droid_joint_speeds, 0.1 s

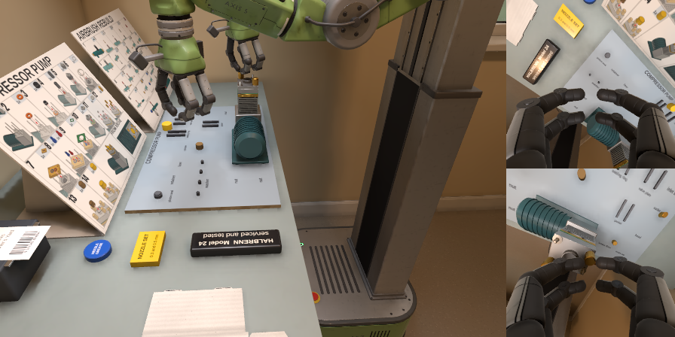R joints -25 -42 88 58 121 146 -150, 363 -65 1000, -11 -5 -99, 44 -90 0, 14, tips 19 -15 131, 18 15 131, -18 15 130, -18 -15 130. L joints 6 -14 65 61 121 146 -114, 491 238 1007, 0 0 -100, 65 -76 0, 15, tips 19 15 131, 18 -16 131, -18 -15 130, -18 15 130. Torso joints 833. Base. Camera 389 846 1278, -4 -83 -55, -100 5 0

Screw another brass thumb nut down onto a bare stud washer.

[-0.04, -0.08, 0.13, -0.14, 0.08, -0.25, -0.84, 0.89, 0.000, 0.000, 0.000, 0.000, 0.000, 0.000, 0.000, 0.000, 0.000, 0.000, 0.000, 0.000, 0.00, 0.00, -0.02, 0.01, 0.01, -0.02, 0.01, 0.88, 0.000, 0.000, 0.000, 0.000, 0.000, 0.000, 0.000, 0.000, 0.000, 0.000, 0.000, 0.000, 0.006, 0.000, 0.000, 0.00]
